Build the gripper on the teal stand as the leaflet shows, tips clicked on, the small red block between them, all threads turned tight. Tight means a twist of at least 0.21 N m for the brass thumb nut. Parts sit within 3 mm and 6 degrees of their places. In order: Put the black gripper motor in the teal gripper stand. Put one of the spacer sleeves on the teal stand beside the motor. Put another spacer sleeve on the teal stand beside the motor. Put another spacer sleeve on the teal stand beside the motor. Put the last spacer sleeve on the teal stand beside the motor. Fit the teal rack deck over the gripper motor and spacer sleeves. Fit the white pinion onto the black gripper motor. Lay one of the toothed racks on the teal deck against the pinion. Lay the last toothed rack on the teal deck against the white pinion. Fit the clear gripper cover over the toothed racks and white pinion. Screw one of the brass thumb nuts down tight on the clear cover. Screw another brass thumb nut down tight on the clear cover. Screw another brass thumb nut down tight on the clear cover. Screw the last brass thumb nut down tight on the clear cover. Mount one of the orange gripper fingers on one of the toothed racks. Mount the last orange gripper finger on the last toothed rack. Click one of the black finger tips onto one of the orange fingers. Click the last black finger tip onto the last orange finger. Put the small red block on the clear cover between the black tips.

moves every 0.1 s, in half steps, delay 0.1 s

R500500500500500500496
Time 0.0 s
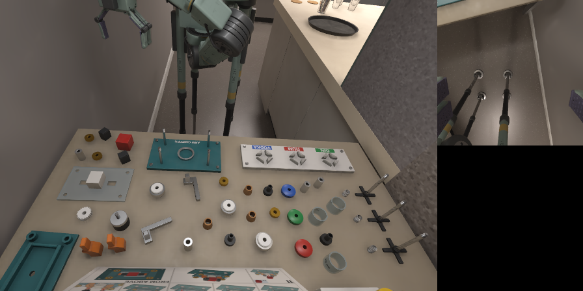C547 R438578420500600500402500521120e516560408

R503504483
R506510457497498501489e511510497
R510518426494494501500e519516495
R513526402494494501481e521522492
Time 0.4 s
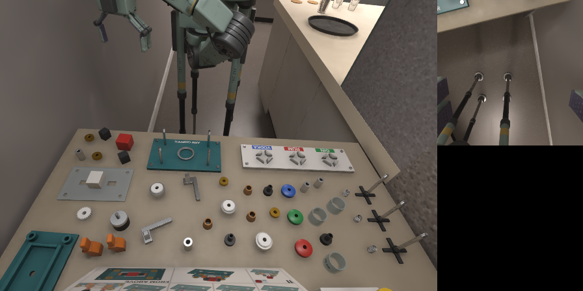C547 R438579414500600499402500520120e517562408

R514528389493494500500e519528488
R516530383492492502479e515528488
R517530381490492501500
R517530381490492501488
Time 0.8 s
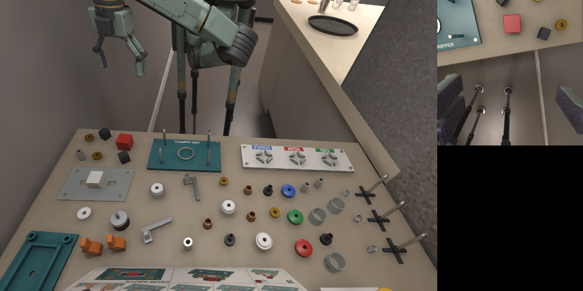C547 R442585390499600495401500514095e520567405

R515530380490492501500
R514530382490494501488
R514528382490494501500
R516530378490492501488
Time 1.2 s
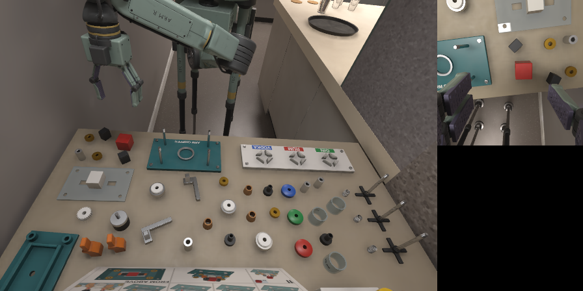C547 R445592365499599489400500510080e520572402

R517530381490492501500
R516530383490494501489
R515530380488492500500
R514528382488492500489
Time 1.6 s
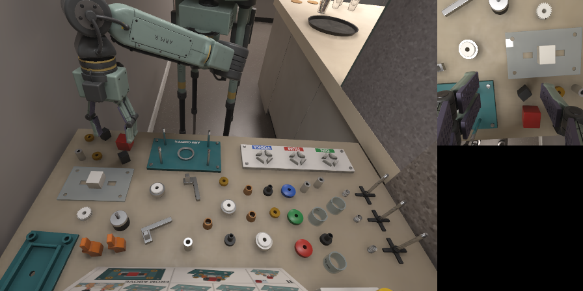C547 R449598340500599484400500504065e515576399

R514532382490492501500
R515536385490494501494
R511550406490494501500
R507568431491496499500
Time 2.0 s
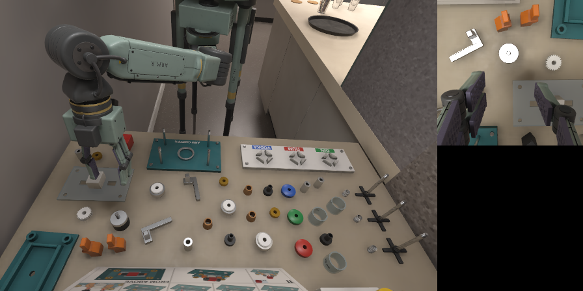C547 R452606316500598479400500499055e504579396

R504572460
R501556484
R499532497
R500514500
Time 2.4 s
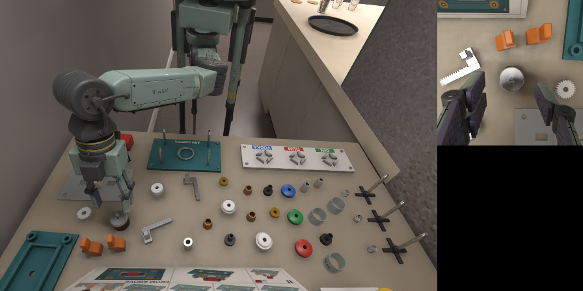C547 R453619309501597476400500498055e502586393

hold
hold
R498502499
R497512498
R497524498
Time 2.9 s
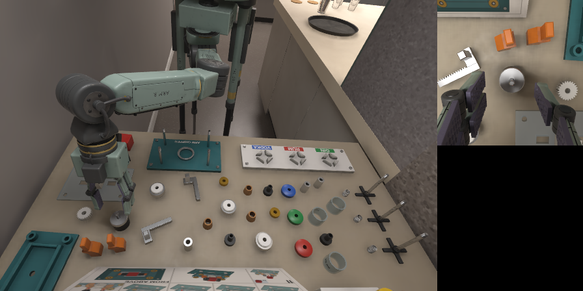C547 R453620308501597476400500498055e504587393

R498536496499500502500
R499544494
R499550497
R498550499
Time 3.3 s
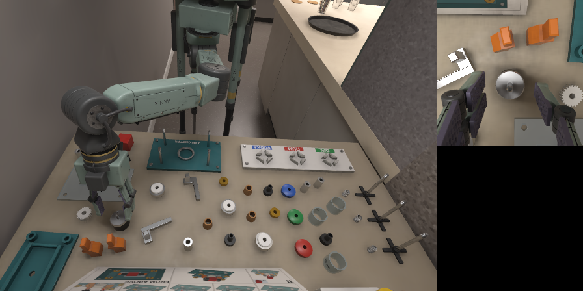C547 R453627308500597475400500498055e505590392

R500542500
R500534500
R500518500
hold
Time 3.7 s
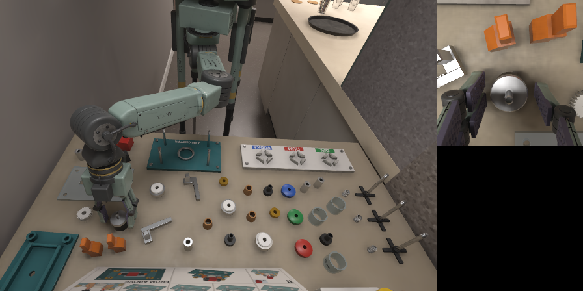C547 R452636308500597475400500498055e508595392

hold
R500500500500500500476
hold
hold
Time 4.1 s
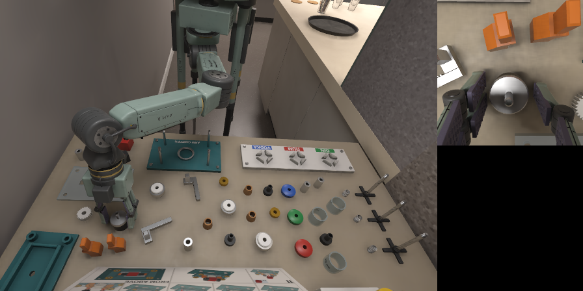C547 R452637308500597475400500498050e508595392

hold
hold
hold
hold
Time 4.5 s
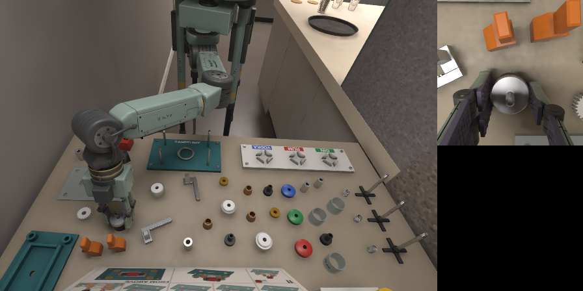C547 R452637308500597475400500498039e508595392

hold
R500484500
R501464503
R508434514
R515416528
R531422552
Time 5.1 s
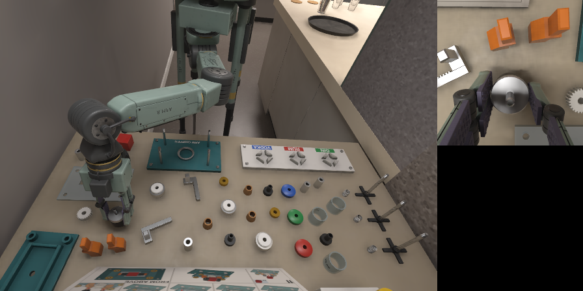C547 R453630309500597475400500498039e508591392

R544438577e582476527
R555462593e599490533
R560478601
R560488601
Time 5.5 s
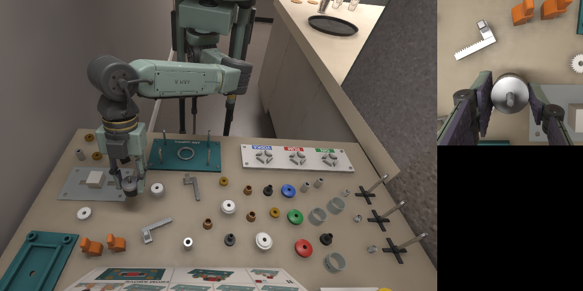C547 R461616323500597474400500498039e524586398

R561488603
R559486602
R558488600e579478565
R559492602e579476574
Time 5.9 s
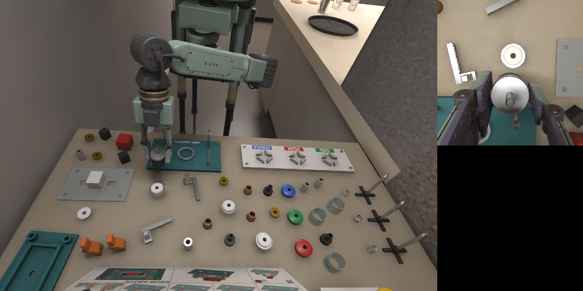C547 R474614345500597474400500498039e543585409

R555500597
R543530576
R528556550
R515560526
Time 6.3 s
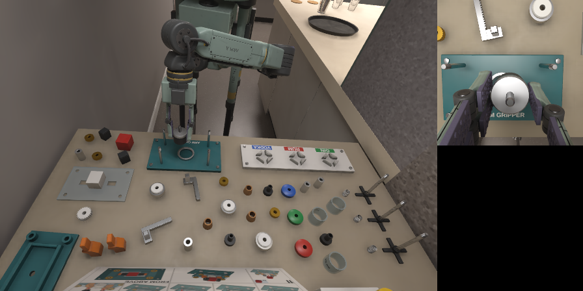C547 R485615364500597474400500498039e559584423

R506544509
R502524501
hold
hold
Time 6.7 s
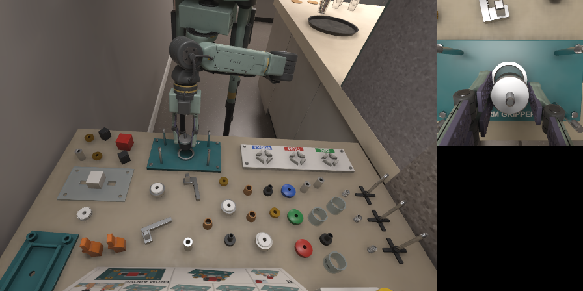C547 R487625367500597475400500498039e563589425

hold
R500510496
R500522493
R501528494
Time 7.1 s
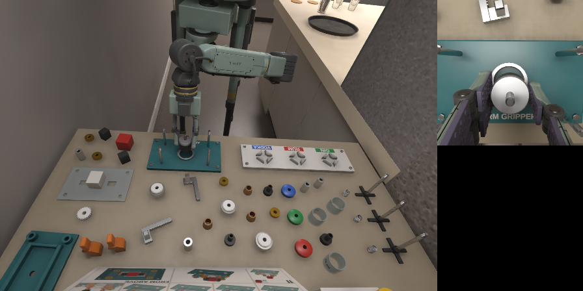C547 R487626367500597476400500498039e563590425

R502528497
R501522498
R500514500
R500512500
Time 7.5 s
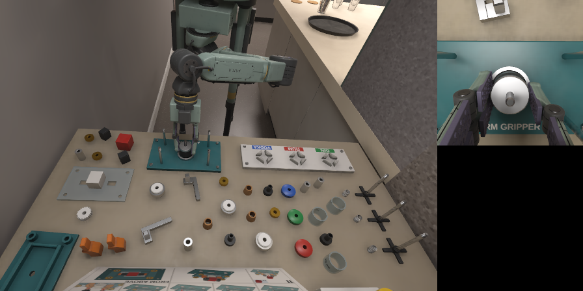C547 R487632366500597475400500498039e563593425

R500510500
R500506500
hold
hold
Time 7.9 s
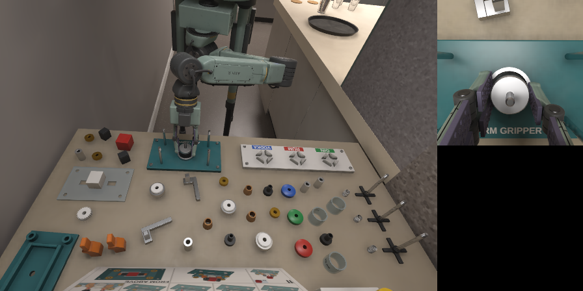C547 R487634366500597475400500498039e564594425

R500500500500500500510
hold
hold
hold
R500496500
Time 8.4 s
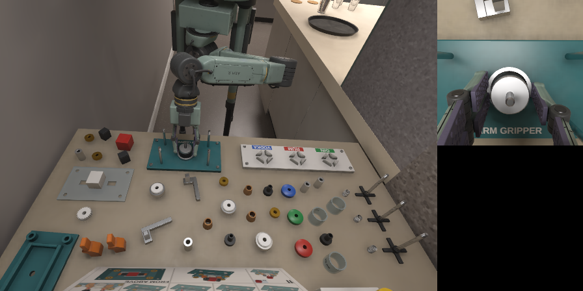C547 R487634366500597475400500498049e564594425

R500480500
R500458500
R504430500500498500500
R514410497500494500497
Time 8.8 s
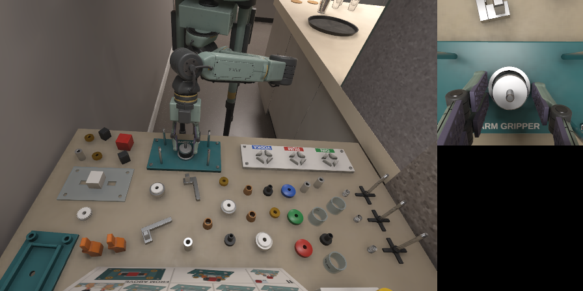C547 R487629366500597475400500498049e563591425

R548420487504480500500
R583440476507466500496
R607472467509458501500
R616492464508454502500e518486535
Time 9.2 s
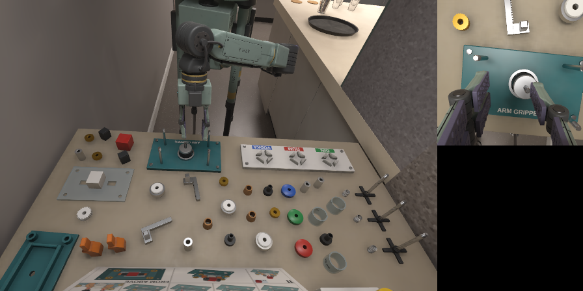C547 R497613363503598478401500484045e563583428

R621504464508450502500e517486534
R621502467508450502496
R617502466508452502500
R620504466507452504497
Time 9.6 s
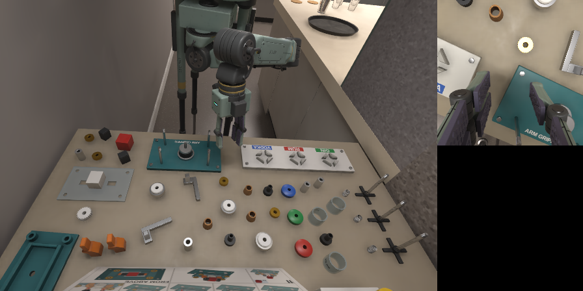C547 R522612356507599487413499451042e566581435

R615504465507454504500
R615502465507454504500
R618502465504452505500
R618504465504452505496
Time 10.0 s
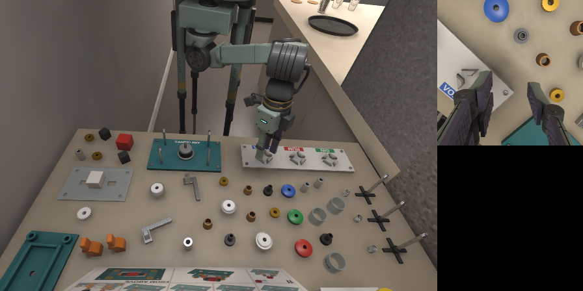C547 R547613349506600495435500424039e566581434

R618508465504452505500
R609516464503454507500
R588540472501464503500
R561562481499474502500
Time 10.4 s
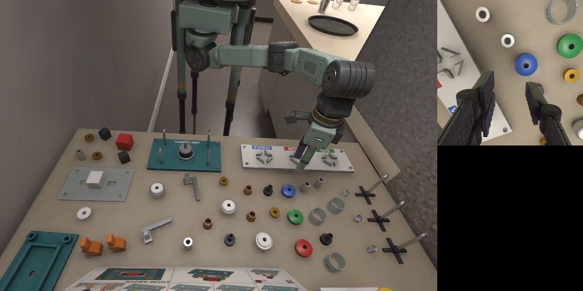C547 R572614342501600500465500406035e561582427

R531564488
R510550495498496499500
R499526497
hold
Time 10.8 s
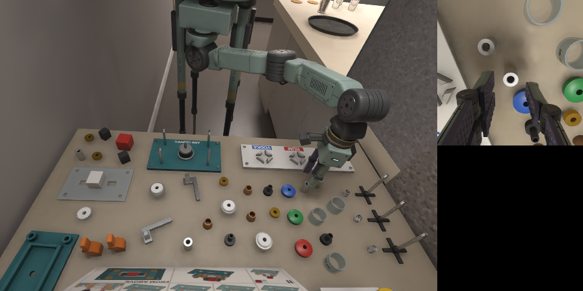C547 R580626339499600500476500403035e562588425

hold
hold
R500508500
R500518500
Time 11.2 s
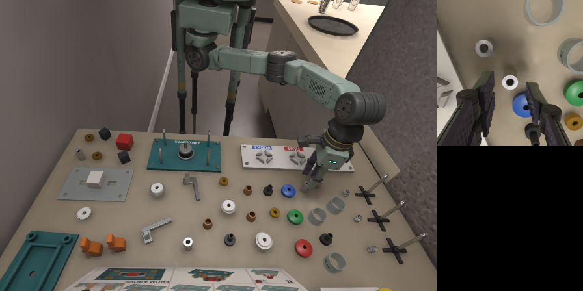C547 R580627339500600500476499403035e562589425

R500530500
R500536500
R500532500
R500524500
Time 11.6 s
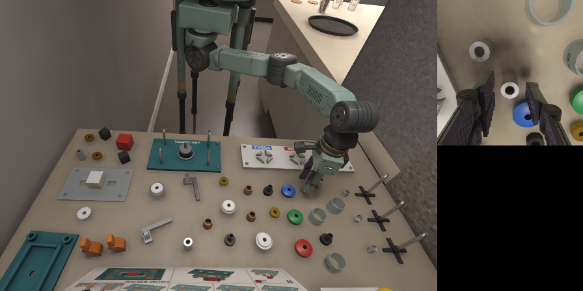C547 R580634339500600500476500403035e564592426

R500514500
hold
R500500500
R498498499500500500479
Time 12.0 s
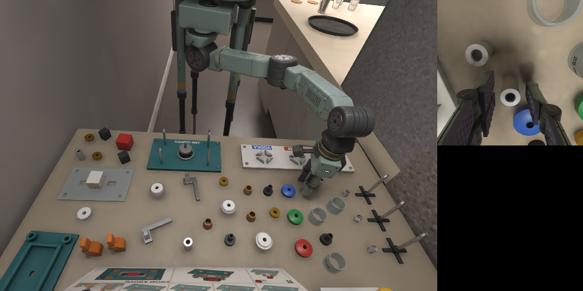C547 R580636339500600500476500403035e565594427

hold
R500500500
hold
hold
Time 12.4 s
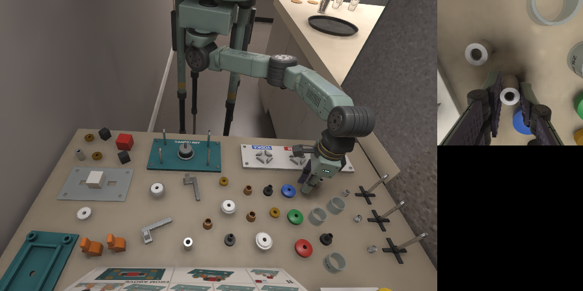C547 R580636339500600500476500403020e564593426

hold
R500500500500500500493
R500500500500500500504
hold
hold
